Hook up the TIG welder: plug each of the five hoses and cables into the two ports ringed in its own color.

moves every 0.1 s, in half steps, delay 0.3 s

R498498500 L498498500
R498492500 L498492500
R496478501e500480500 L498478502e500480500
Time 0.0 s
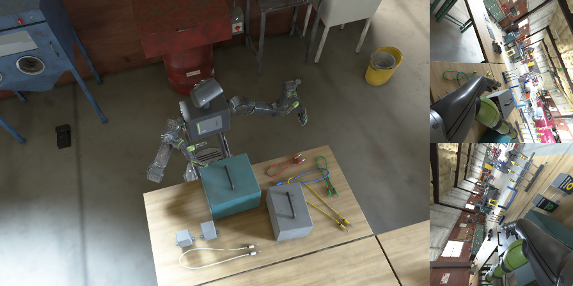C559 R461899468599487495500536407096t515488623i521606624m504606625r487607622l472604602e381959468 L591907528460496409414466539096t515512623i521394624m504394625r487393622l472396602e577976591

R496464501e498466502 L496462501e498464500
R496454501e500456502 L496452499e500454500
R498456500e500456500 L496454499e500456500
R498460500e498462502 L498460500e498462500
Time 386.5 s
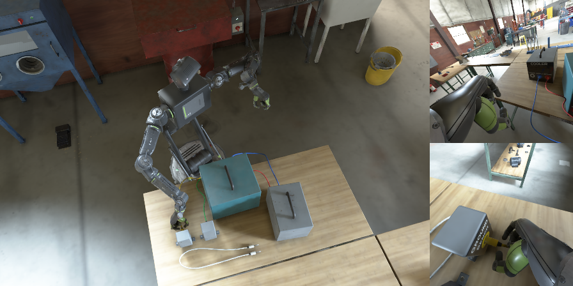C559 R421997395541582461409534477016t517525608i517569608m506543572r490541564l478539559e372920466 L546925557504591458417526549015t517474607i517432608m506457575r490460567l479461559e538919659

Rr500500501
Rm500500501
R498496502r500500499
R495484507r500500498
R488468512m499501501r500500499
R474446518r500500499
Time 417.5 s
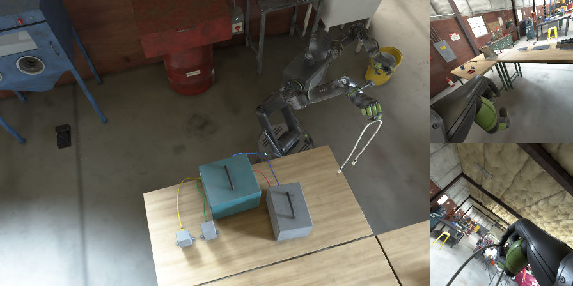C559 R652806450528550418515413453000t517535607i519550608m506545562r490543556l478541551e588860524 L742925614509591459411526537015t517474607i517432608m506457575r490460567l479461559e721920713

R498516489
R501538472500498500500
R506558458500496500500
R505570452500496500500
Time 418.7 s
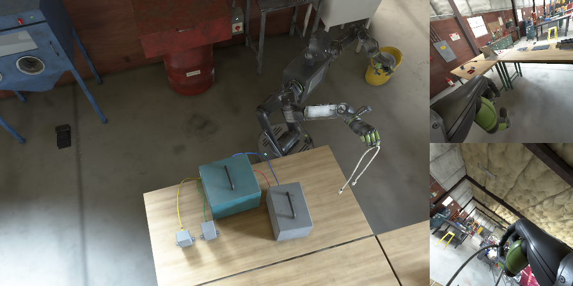C559 R655833431531550419518413454000t517535607i519550608m506545562r490543556l478541551e580875512 L742925614509591459411526537015t517474607i517432608m506457575r490460567l479461559e721920713

R504568456500496500500e503526486
R504568458500496500500
R503572462502496500500
R499574473
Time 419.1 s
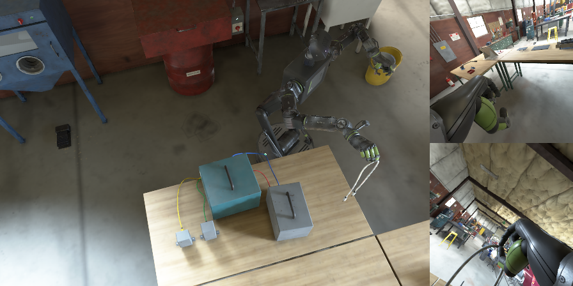C559 R658849420533550420519413454000t517535607i519550608m506545562r490543556l478541551e580882508 L742924614509591459411526537015t517474607i517432608m506457575r490460567l479461559e721920713

R493578484504500501500
R486580499507500503500e473528493
R481576513511502504500
R477574524511504504500
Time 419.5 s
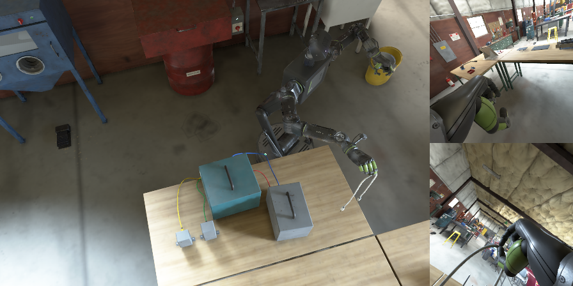C559 R659865412535550421521414454000t517535607i519550608m506545562r490543556l478541551e579890505 L742925614509591459411526537015t517474607i517432608m506457575r490460567l479461559e721920713

R474574530513504506500
R471570533513502506500
R471566537513502505500
R466564540513502505500
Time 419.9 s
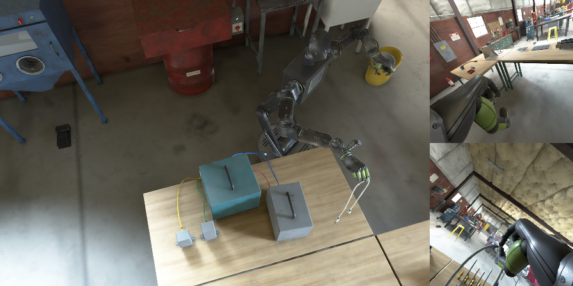C559 R655883413533557424522418448000t517535607i519550608m506545562r490543556l478541551e572896504 L742924614509591459411526537015t517474607i517432608m506457575r490460567l479461559e721920713

R464560542515502505500e455516514
R461558544515502505500
R461556546515502505500
R461558548515502507500
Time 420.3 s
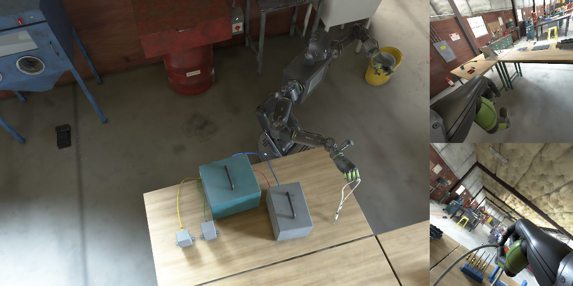C559 R648898421529565429524424440000t517535607i519550608m506545562r490543556l478541551e562902506 L742925614509591459411526537015t517474607i517432608m506457575r490460567l479461559e721920713

R465552544513502506500
R479532527
R492508511504500501500
R500498502t501508496
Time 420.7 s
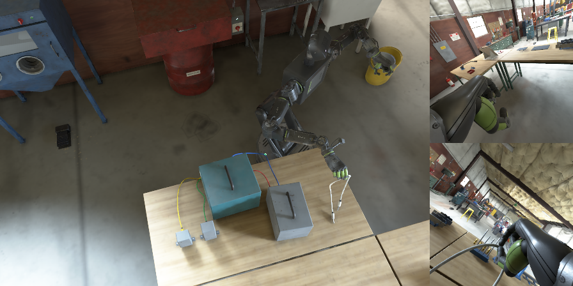C559 R640912431525573436526432432000t517535607i519550608m506545562r490543556l478541551e552907509 L742924614509591459411526537015t517474607i517432608m506457575r490460567l479461559e721920713

Rt501506498i501495497
Rt501505498m500499501r500500501l501500501
Rm500499502
Rr500499501l501500502
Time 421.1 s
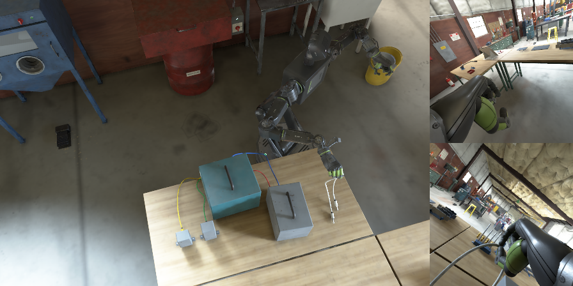C559 R637916434524576439527435429000t517535607i519550608m506545562r490543556l478541551e549909511 L742925614509591459411526537015t517474607i517432608m506457575r490460567l479461559e721920713

R497498504
R487516516504502501500m500500501
R471540533509504504500r499500501
R461554544513502505500
